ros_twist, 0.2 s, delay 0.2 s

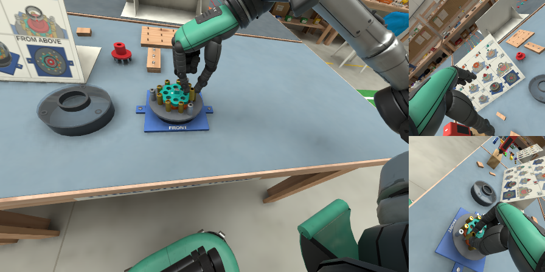R 471 -152 892, -5 4 -100, 27 96 2, 0, tips 15 35 125, 16 56 126, 7 44 67, -10 42 60, -21 41 54. L 530 256 1114, 17 -6 -98, -92 34 -18, 96, tips 15 12 123, 21 -106 124, 4 -106 125, -13 -107 122, -28 -104 102. Base. Head -26 35. Camera 234 -39 1086, 47 -36 -80, -41 -90 16

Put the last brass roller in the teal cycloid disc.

right_twist: {linear: {x: -0.004, y: -0.001, z: -0.010}, angular: {x: 0.00, y: 0.00, z: 0.00}}
right_gripper: {position: 0.000}
right_thumb: {thumb_x: 0.000, thumb_y: 0.000, thumb_z: 0.000}
right_index: {index_x: 0.000, index_y: 0.000, index_z: 0.000}
right_middle: {middle_x: 0.000, middle_y: 0.000, middle_z: 0.000}
right_ring: {ring_x: 0.000, ring_y: 0.000, ring_z: 0.000}
right_little: {little_x: 0.000, little_y: 0.000, little_z: 0.000}
left_twist: {linear: {x: 0.000, y: 0.000, z: 0.000}, angular: {x: 0.00, y: 0.00, z: 0.00}}
left_gripper: {position: 0.096}
left_thumb: {thumb_x: 0.000, thumb_y: 0.000, thumb_z: 0.000}
left_index: {index_x: 0.000, index_y: 0.000, index_z: 0.000}
left_middle: {middle_x: 0.000, middle_y: 0.000, middle_z: 0.000}
left_ring: {ring_x: 0.000, ring_y: 0.000, ring_z: 0.000}
left_little: {little_x: 0.000, little_y: 0.000, little_z: 0.000}
cmd_vel: {linear: {x: 0.000, y: 0.000}, angular: {z: 0.00}}
head: {pan: 0.00, tilt: 0.00}
